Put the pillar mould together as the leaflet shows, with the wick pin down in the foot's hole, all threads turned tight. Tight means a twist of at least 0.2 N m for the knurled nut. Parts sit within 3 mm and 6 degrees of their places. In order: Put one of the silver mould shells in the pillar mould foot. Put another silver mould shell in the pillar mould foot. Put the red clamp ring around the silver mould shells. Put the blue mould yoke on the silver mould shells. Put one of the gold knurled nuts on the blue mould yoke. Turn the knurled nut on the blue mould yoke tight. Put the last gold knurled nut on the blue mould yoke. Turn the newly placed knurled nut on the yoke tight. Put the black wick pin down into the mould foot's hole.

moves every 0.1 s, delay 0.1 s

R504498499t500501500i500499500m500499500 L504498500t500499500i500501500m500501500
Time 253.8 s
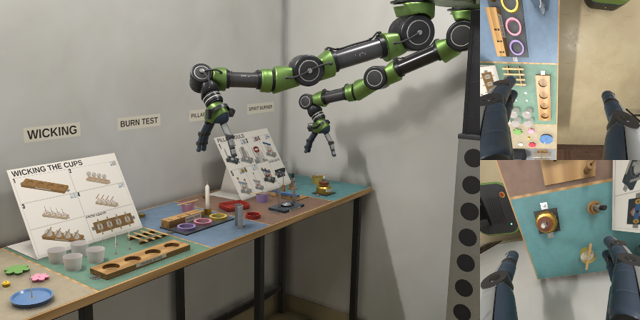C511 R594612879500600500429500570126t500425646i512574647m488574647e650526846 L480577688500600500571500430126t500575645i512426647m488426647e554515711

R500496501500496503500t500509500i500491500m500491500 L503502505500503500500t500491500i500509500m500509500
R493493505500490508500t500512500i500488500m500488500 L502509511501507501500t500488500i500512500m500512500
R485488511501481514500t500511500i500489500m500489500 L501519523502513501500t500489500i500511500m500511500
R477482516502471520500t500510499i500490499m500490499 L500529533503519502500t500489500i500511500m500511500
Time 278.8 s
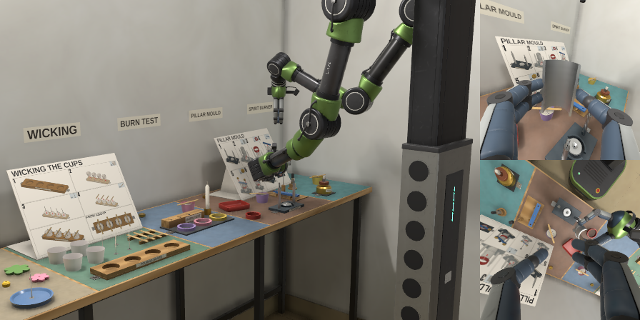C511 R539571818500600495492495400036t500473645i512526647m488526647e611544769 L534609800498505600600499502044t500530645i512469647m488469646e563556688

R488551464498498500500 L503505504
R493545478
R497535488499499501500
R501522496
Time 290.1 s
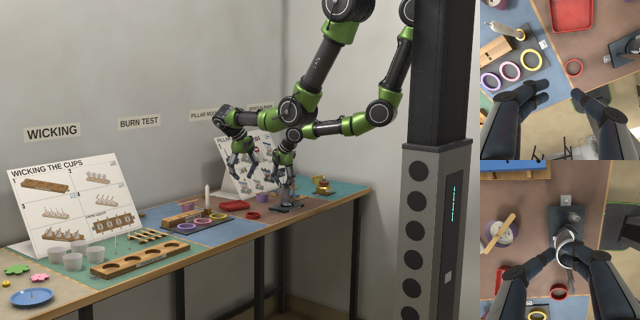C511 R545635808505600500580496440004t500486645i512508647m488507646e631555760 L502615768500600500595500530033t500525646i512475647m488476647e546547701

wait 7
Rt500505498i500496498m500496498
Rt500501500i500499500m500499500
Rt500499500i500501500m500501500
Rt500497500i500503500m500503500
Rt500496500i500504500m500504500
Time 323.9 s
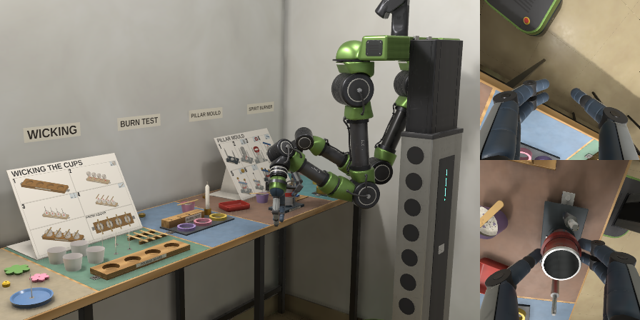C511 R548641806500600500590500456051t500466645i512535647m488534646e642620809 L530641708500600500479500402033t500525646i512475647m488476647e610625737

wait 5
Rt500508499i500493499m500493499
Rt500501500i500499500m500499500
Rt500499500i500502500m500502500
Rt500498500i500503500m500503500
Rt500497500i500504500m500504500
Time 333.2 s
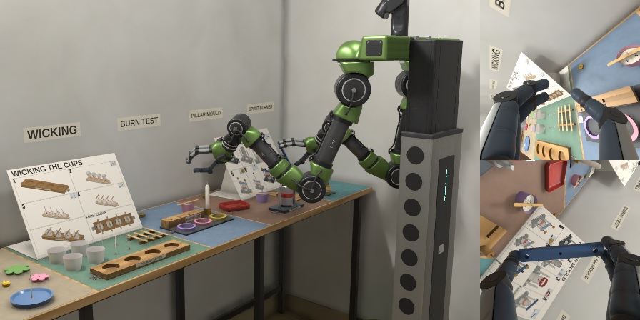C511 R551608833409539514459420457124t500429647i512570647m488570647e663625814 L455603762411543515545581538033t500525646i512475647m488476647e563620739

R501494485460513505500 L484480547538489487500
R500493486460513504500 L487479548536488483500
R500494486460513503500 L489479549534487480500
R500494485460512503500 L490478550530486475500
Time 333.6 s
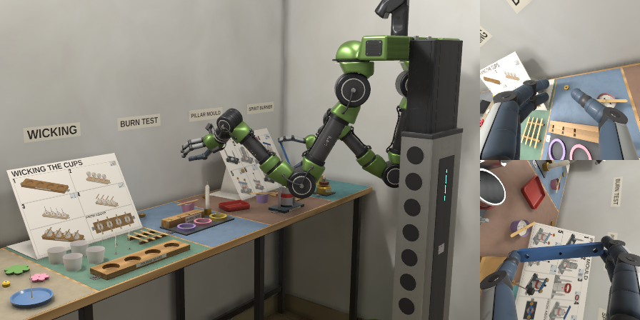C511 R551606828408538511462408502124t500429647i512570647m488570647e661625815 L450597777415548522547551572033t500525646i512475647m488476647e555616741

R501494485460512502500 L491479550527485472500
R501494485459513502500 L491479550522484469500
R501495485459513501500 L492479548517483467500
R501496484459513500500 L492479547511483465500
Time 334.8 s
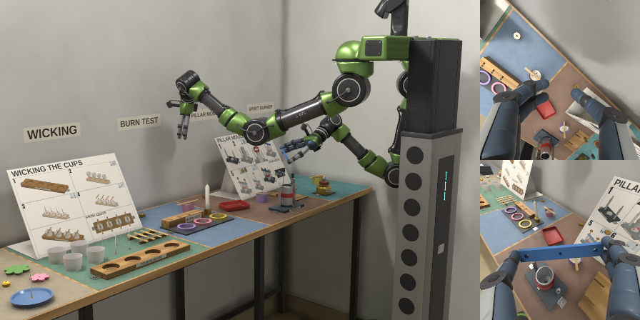C511 R549604812414551499492487599124t500429647i512570647m488570647e664625815 L442583819488599506505494600033t500525646i512475647m488476647e518570769

R500510487472520476500 L499522514497490493500
R499512489476521474500 L500517506
R499513491479521471500 L501510502500497499500
R499513493483521469500 L501504501500499500500
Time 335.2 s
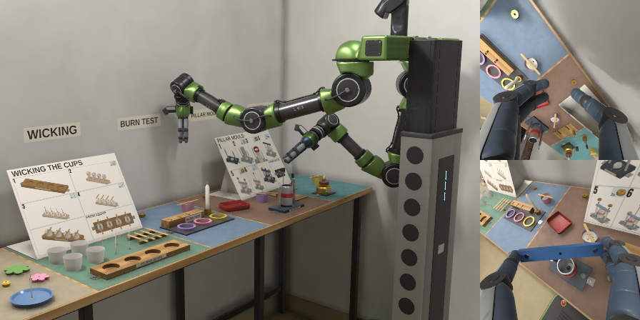C511 R549608808428569497514519597124t500429647i512570647m488570647e660625816 L441589825500600500492500600033t500525646i512475647m488476647e516562773

R499513495487521467500 L502501500
R498513496491520465500 L502499500
R498514497495519463500
R498516498497518464500
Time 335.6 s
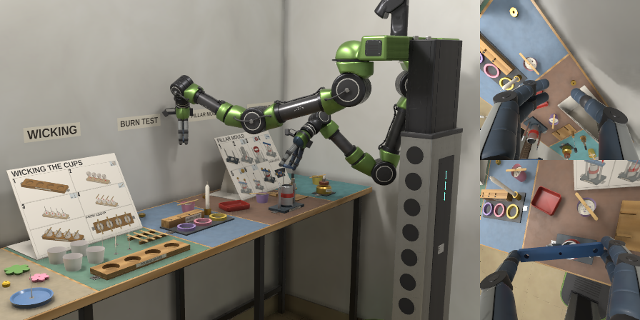C511 R549613806456590497544524586124t500429647i512570647m488570647e648622816 L441590826500600500491500600033t500525646i512475647m488476647e517563773

R498519498500515466500
R499522499501511474500
R500522499501506482500
R502517500501502490500
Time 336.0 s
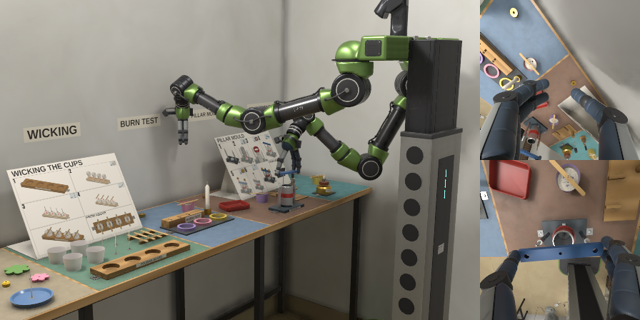C511 R548620805492600499564506576124t500429647i512570647m488570647e634616815 L441590826500600500491500600033t500525646i512475647m488476647e517563773

hold
hold
R501500500500500500500
hold
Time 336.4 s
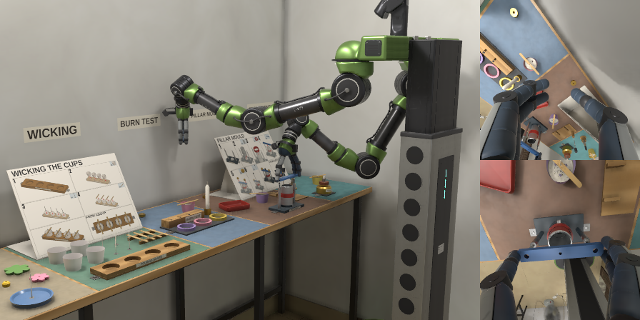C511 R549624806501600500566500575124t500429647i512570647m488570647e632616815 L441590826500600500491500600033t500525646i512475647m488476647e517563773

hold
hold
Rt500514503m500486503
L503498500
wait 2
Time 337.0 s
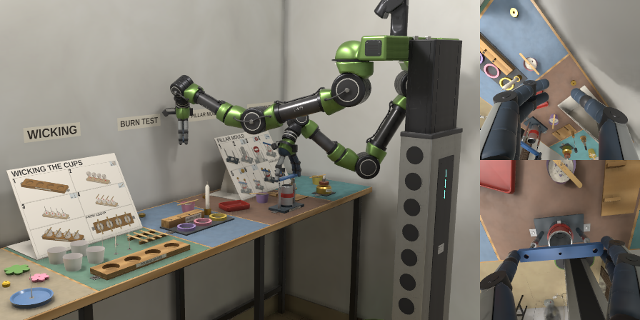C511 R548624806500600500566500575124t500429646i512570647m488570647e632616815 L441590826500600500491500600033t500525646i512475647m488476647e517563773

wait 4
R501501500
R501503500
R501505500
R501506501
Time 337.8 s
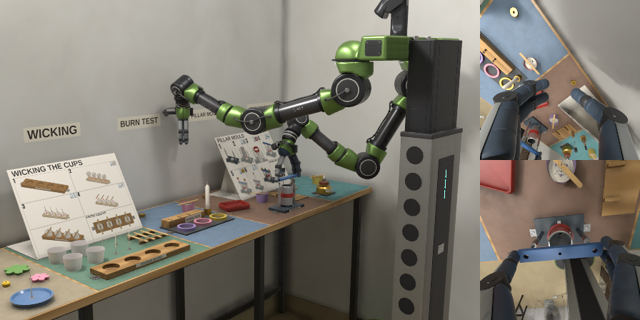C511 R548625806500600500566500575124t500429646i512569647m488570647e632616815 L441590826500600500491500600033t500525646i512475647m488476647e517563773

R501507501
R501507501t500516505i500488503
R501507500
R502507500
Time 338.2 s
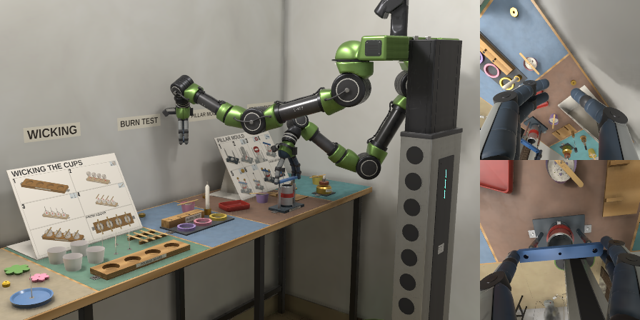C511 R548627806501600500566500575124t500429646i512569647m488570647e633616815 L441590826500600500491500600033t500525646i512475647m488476647e517563773

R502507500
R502507500
R501507500
R501507500
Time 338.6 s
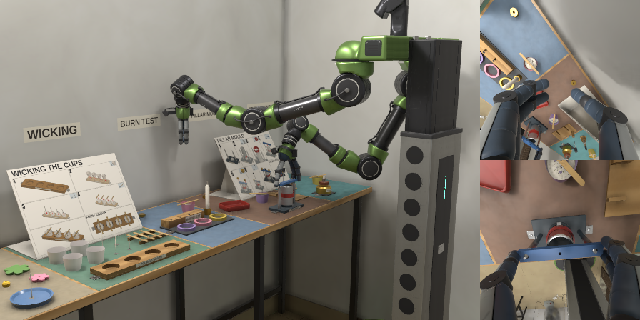C511 R548630806500600500566500575124t500429646i512570647m488570647e635617815 L441590826500600500491500600033t500525646i512475647m488476647e517563773

R501506500
R501504500
R502502500
hold
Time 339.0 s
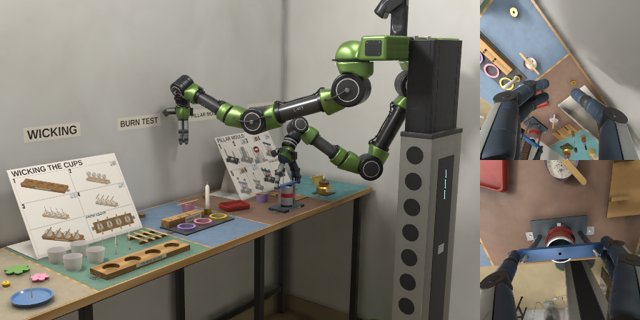C511 R548632806500600500566500575124t500429646i512570647m488570647e636617815 L441590826500600500491500600033t500525646i512475647m488476647e517563773

R502501500500501500500
hold
hold
R501499500500500500500
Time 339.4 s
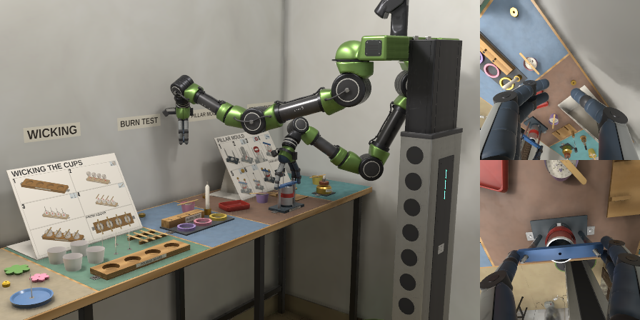C511 R548632806500600500566500575124t500429646i512570647m488570647e636617815 L441590826500600500491500600033t500525646i512475647m488476647e517563773

hold
hold
hold
hold
hold
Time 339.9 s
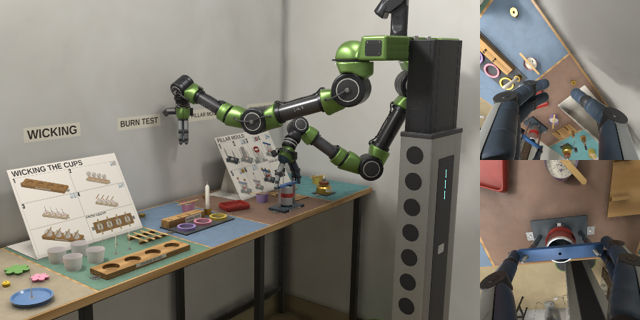C511 R548632806500600500566500575124t500429646i512570647m488570647e636617815 L441590826500600500491500600033t500525646i512475647m488476647e517563773

Rt500508502i500494501m500493502
Rt500499500i500500501m500500501
Rt500498500i500502500m500502500
hold
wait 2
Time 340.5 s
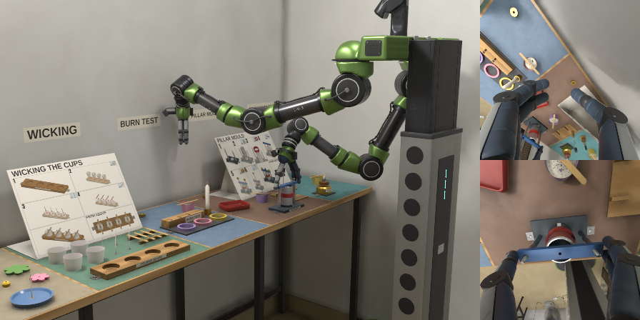C511 R548632806500600500566500575126t500426646i512572647m488572647e636617815 L441590826500600500491500600033t500525646i512475647m488476647e517563773

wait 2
R502490500 L510504497
R502478500t500501500 L520511494500499500500
R501461500 L534520489
R501449502500501501500t500499500i500501500m500501500 L545528486500498500500
R503441509500503502500i500502500 L552535485500497500500
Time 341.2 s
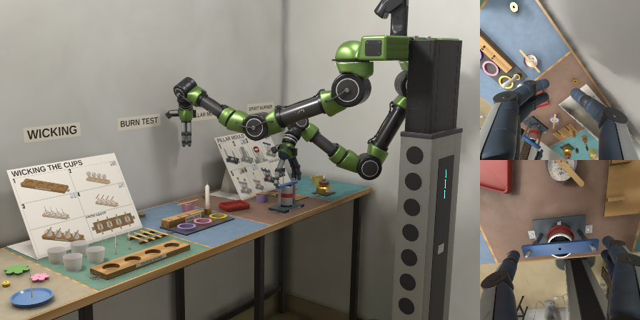C511 R548626806500600500566500575126t500427646i512572647m488572647e633616815 L446593824500600500491500600033t500525646i512475647m488476647e520571772

R505440519500505503500m500502500 L556540486500496500500
R508450535500507503500 L555545491500495500500
R511463549500509502500 L552549497499495499500
R513481560500510501500 L542554509499495499500
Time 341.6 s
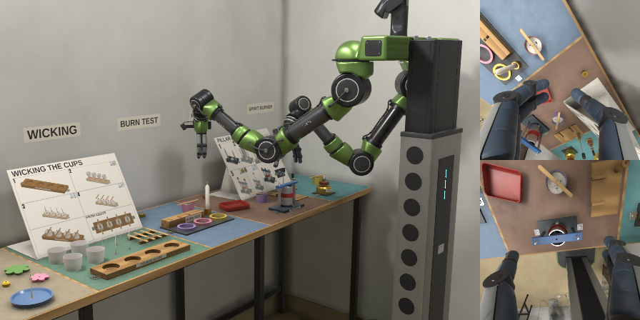C511 R549608811497600500570502572126t500426646i512574647m488574647e626612818 L462605819499600501487499599033t500525646i512475647m488476647e532592768

R513494566500511501500 L529556521499495499500
R513504568501512500500t500499500 L510554534500495500500
R513508569501513500500 L494549543500495500500
R513509569501513499500 L483544549500495500500
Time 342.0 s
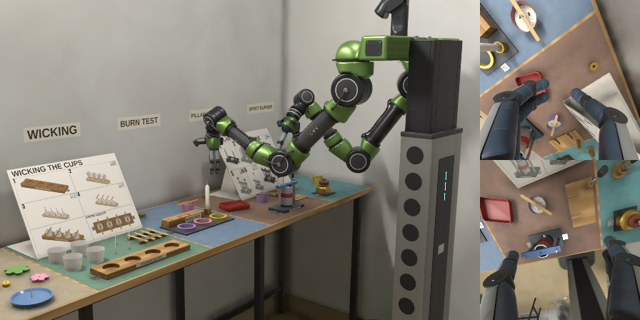C511 R553604830496600500578503563126t500425646i512574647m488574647e627611826 L472623824500600500481500598033t500525646i512475647m488476647e543602767

R513509569500513498500 L477541551500495501500
R513509569500513497500 L477540548501496501500
R514509569500513497500 L480540540501497501500
R514509569500512498500 L487535526501498501500
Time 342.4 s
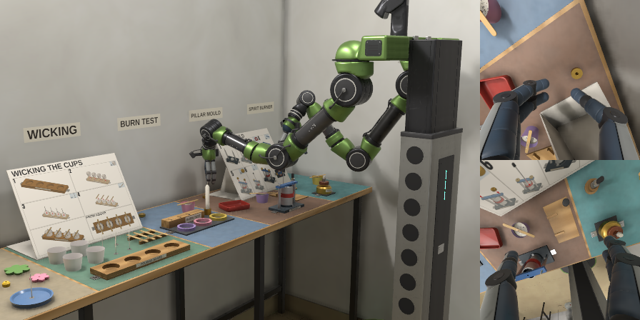C511 R557607852498600500586502551126t500424646i512574647m488574647e630612835 L466637840501600499476501597033t500525646i512475647m488476647e540596774

R514509568500512499500 L494529514
R514509568500511499500 L498518506
R514509567501510500500
R513508564501509500500
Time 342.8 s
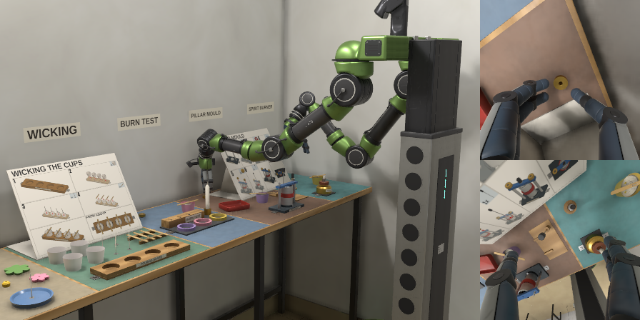C511 R562611874500600499592500539126t500424646i512574647m488574647e632610843 L463648847501600500474501597033t500525646i512475647m488476647e537590779

R512508559501507500500
R510506548501505500500
R507504535501503500500
R505502520
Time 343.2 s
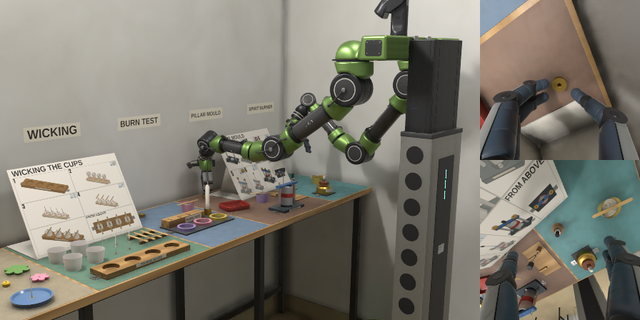C511 R566613894500600500595500531126t500424646i512574647m488574647e634607851 L463648847500600500474500597033t500525646i512475647m488476647e537590779

hold
hold
hold
hold
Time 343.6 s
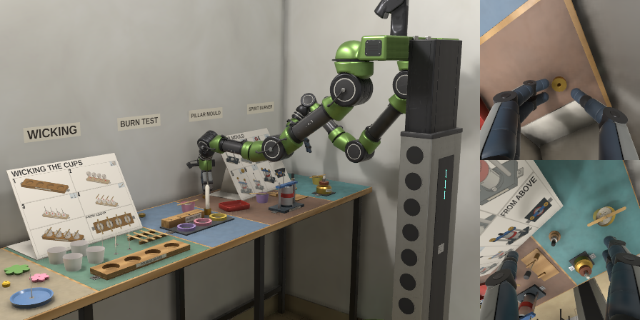C511 R567614899500600500595500530126t500424646i512574647m488574647e634606854 L463648847500600500474500597033t500525646i512475647m488476647e537590779

hold
hold
L501499499
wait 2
L500507499
L500515499500499501500
L500519499
R500500499 L501517499
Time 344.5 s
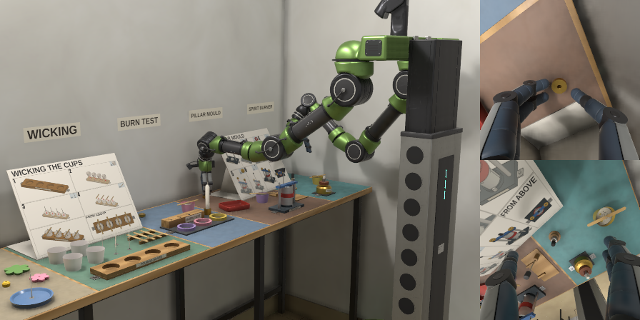C511 R567614899500600501595500530126t500424646i512574647m488574647e634606854 L463650847500600500474500597033t500525646i512475647m488476647e537590779

L501510499
hold
L501501499
R501499500
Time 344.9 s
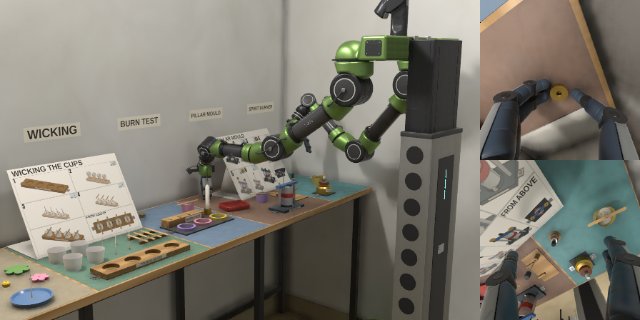C511 R566614899500600501595500530126t500424646i512574647m488574647e634607854 L462655847499600500473500596033t500525646i512475647m488476647e537590779

R501499500
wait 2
Lt500495500i500506500m500505500
hold
Lt500495500m500505500
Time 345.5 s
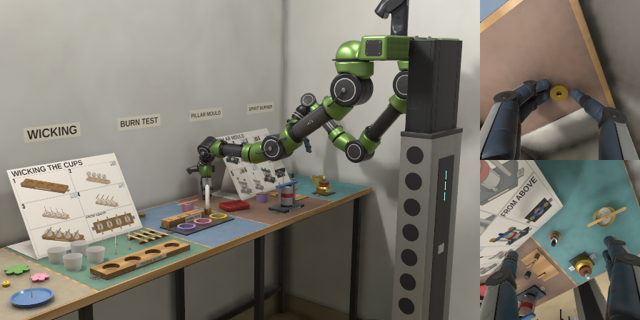C511 R567614899500600501595500530126t500424646i512574647m488574647e634606854 L462655847499600500473500596029t500524646i512477647m488477647e537590779

Lt500495500i500506500m500505500
Lt500495500i500506500m500505500
Lt500495500m500505500
Lt500499500i500501500m500501500
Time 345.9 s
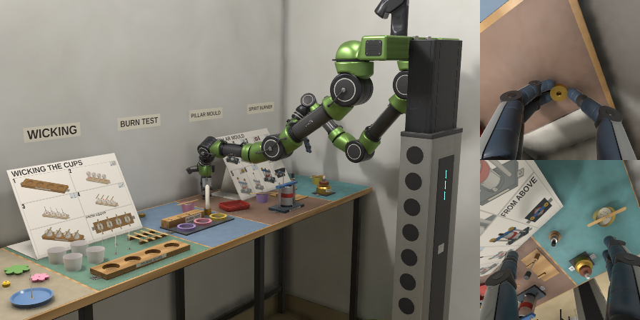C511 R567614899500600501595500530126t500424646i512574647m488574647e634606854 L462655847499600500473500596020t500519646i512483647m488482647e537590779

Lt500494497i500504498m500504498
Lt500489496i500508497m500508497
Lt500486494i500510496m500511496
hold
Li500510496
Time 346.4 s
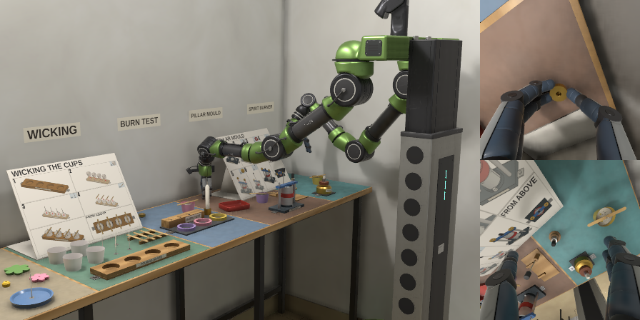C511 R566614899500600501595500530126t500424646i512574647m488574647e634606854 L462655847499600500473500596018t500518645i512484647m488482647e537590779

hold
hold
R501498499 L502499499
R501495499e499495501 L502496499e498493502
R501490499e499490501 L502491499e498487502
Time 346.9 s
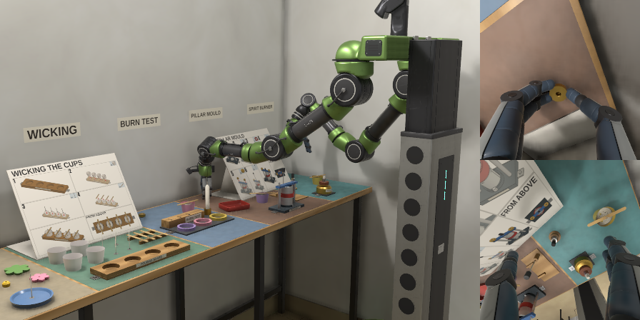C511 R566614899500600500595500530126t500424646i512574647m488574647e634606854 L462655847499600500473500596017t500517645i512484646m488482646e537590779

R501485500e500484501 L501484499e498480502
R501479499e500478501 L501478499e497475502
R501474499e499474501 L501472499e498471502
R501468499e498470502 L501467499e498469502
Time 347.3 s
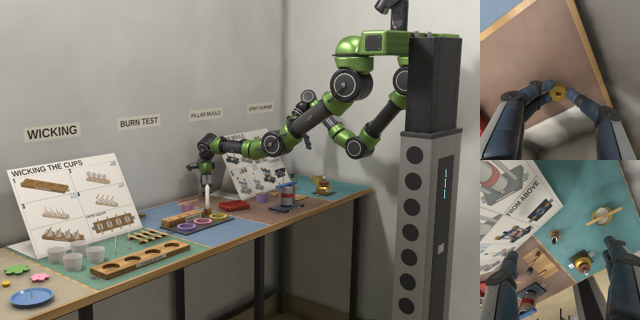C511 R566609899500600500595500530126t500424646i512574647m488574647e634602854 L462650847500600500473500596017t500517645i512484646m488482646e537586779

R501465500e497468503 L502464499e498468502
R501465500e498468503 L502465499e498467502
R501466500e498468502 L502466499e498467502
R501469499e499469501 L502467500e497466502
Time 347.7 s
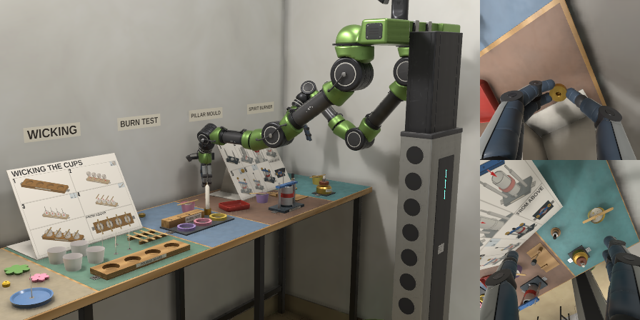C511 R566598899500600501595500530126t500424646i512574647m488574647e634593854 L462639847499600500473500596017t500517645i512484646m488482646e537577779

R501470499e499469501 L501468500e497466502
R501470499e499470501 L501469499e497466502
R501469499e499470501 L501469499e497467502
R501470500e499470501 L501470499e497467502
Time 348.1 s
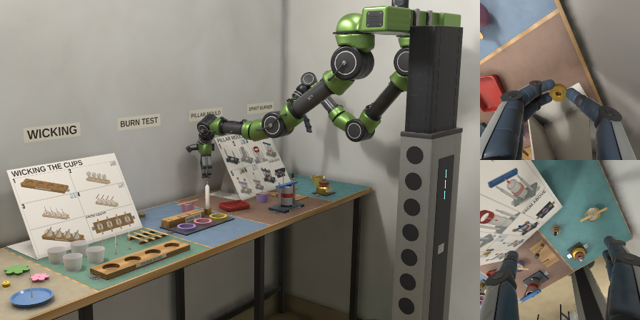C511 R566589899500600501595500530126t500424646i512574647m488574647e634583854 L462630847499600500473500596017t500517645i512484646m488482646e537567779

R501470500e499470501 L502469499e498467502
R502470500e499470501 L502469499e498466502
R502469499e499469501 L502468499e498466502
R502469499e499469501 L502468499e497466502
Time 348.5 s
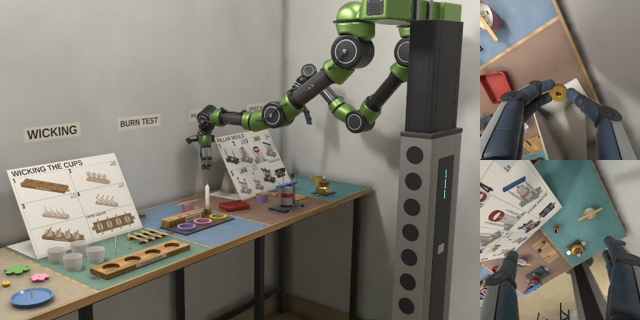C511 R566579899500600501595500530126t500424646i512574647m488574647e634574854 L462620847499600500473500596017t500517645i512484646m488482646e537558779

R501469499e499469501 L502468499e497466502
R501470499e499469501 L501469499e497466502
R501470499e499470501 L501470499t500489496i500511496m500511496e497466502
R501471499e499470501 L501470499e497466502
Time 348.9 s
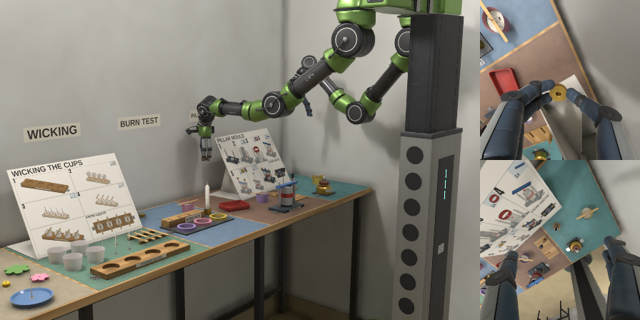C511 R566569899500600501595500530126t500424646i512574647m488574647e634564854 L462610847499600500473500596017t500517645i512484646m488482646e537549779

R501470500e499470501 L502470499e497466502
R501469500e499469502 L502468499e497466502
R501470500e499469501 L502469499e497466502
R501469499e499469501 L502469499e497466503
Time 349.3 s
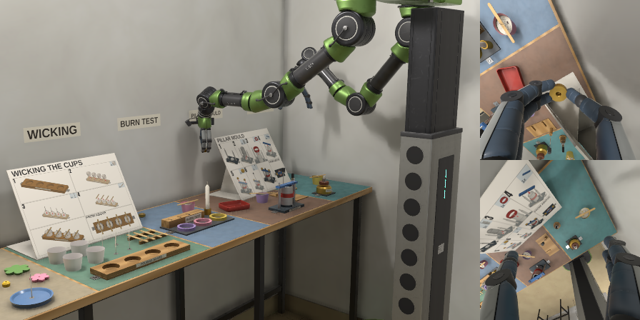C511 R566560899500600501595500530126t500424646i512574647m488574647e634555854 L462601847500600500473500596017t500517645i512484646m488482646e537539779

R501470499e499469501 L502469499e497465503
R501471499e500470500 L502471499e497465503
R502475499e501471499 L502474499e496464503
R502481499e501477500 L502480499500500500500e496470503
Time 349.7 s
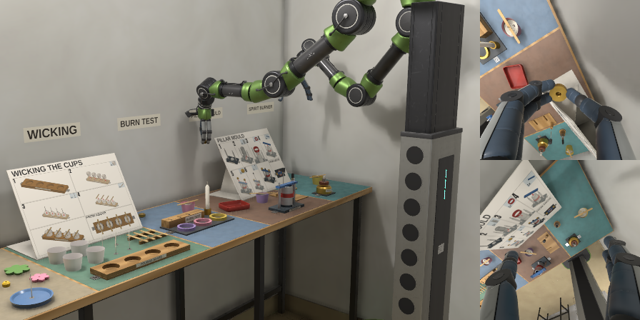C511 R566551899500600501595500530126t500424646i512574647m488574647e634545854 L462592847500600500473500596017t500517645i512484646m488482646e537529779

R502487500e500484500 L501485499e496478503
hold
R501496500 L501495500
hold
